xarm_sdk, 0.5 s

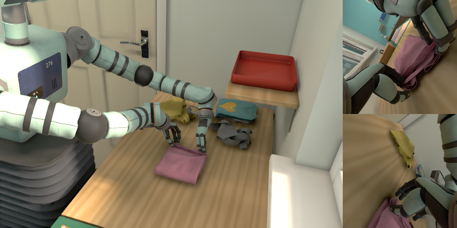R 472 237 29, 33 -7 -94, 14 99 -3, 22, tips 12 22 104, 18 57 105, 4 57 105. L 590 235 32, 24 -17 -96, 0 98 -17, 22, tips 13 -22 104, 18 -57 105, 4 -57 105. Base. Camera 728 -653 723, -25 82 -52, 95 31 2
right.set_servo_cartesian([471.7, 237.0, 29.2, -178.4, 19.8, 172.5])
right.set_gripper_position(231)
right.move_thumb(12.1, 22.2, 104.3)
right.move_index(18.0, 56.6, 105.1)
right.move_middle(3.5, 56.7, 105.3)
left.set_servo_cartesian([590.4, 235.1, 32.1, -169.7, 13.6, -177.3])
left.set_gripper_position(232)
left.move_thumb(12.6, -22.1, 104.0)
left.move_index(17.6, -56.8, 105.3)
left.move_middle(3.6, -56.5, 104.8)
base.move(0.0, 0.0, 0.0)

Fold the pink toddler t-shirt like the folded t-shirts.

right.set_servo_cartesian([463.6, 247.6, 52.1, -189.0, 17.7, 163.6])
right.set_gripper_position(277)
right.move_thumb(13.1, 19.6, 104.3)
right.move_index(18.0, 58.8, 105.1)
right.move_middle(3.5, 58.9, 105.3)
left.set_servo_cartesian([586.9, 256.9, 54.0, -176.3, 10.8, -179.0])
left.set_gripper_position(274)
left.move_thumb(12.6, -20.0, 104.0)
left.move_index(17.6, -58.4, 105.3)
left.move_middle(3.6, -59.1, 104.8)
